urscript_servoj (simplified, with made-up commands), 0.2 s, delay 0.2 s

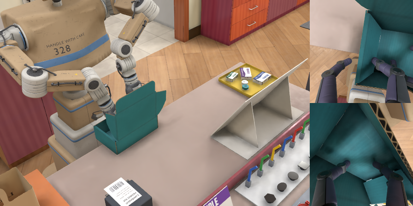R joints 84 8 -100 84 -60 -16 25, 441 -28 819, 24 26 -94, -73 69 0, 55, tips 0 -36 146, 0 36 146. L joints 107 -2 -124 97 -59 -2 -70, 408 97 848, 23 5 -97, 22 -98 0, 48, tips 0 33 146, 0 -32 147. Torso joints 481. Base. Camera 1440 -684 1846, -61 52 -60, 67 74 -5
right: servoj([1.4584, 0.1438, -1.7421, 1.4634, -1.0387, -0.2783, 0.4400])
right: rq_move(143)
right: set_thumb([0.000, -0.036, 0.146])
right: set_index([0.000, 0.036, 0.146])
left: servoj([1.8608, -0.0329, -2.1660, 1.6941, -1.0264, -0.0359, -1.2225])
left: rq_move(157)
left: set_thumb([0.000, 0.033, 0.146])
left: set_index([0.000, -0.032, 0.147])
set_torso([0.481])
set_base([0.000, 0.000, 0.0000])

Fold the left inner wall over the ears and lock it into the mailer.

right: servoj([1.4383, 0.1333, -1.7588, 1.4378, -1.0237, -0.2830, 0.4235])
right: rq_move(173)
right: set_thumb([0.000, -0.033, 0.146])
right: set_index([0.000, 0.034, 0.148])
left: servoj([1.8597, -0.0329, -2.1666, 1.6882, -1.0279, -0.0323, -1.2231])
left: rq_move(162)
left: set_thumb([0.000, 0.030, 0.146])
set_base([0.000, 0.000, 0.0001])
